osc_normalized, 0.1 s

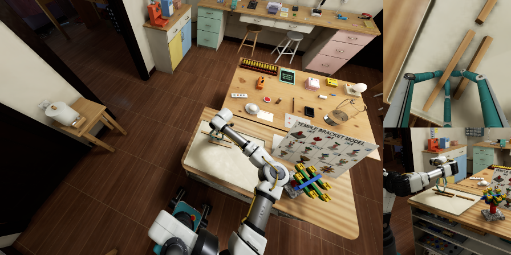R 674 74 18, 0 0 -100, -99 -13 0, 21, tips 0 -19 200, 14 9 200, -12 8 200. Base. Camera 222 29 932, 41 24 -88, 50 -87 0

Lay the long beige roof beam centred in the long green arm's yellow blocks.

[0.000, 0.000, 0.000, 0.000, 0.000, 0.000, 0.79, 0.000, 0.000, 0.000, 0.000, 0.000, 0.000, 0.007, -0.007, 0.001, 0.000, 0.000, 0.000]
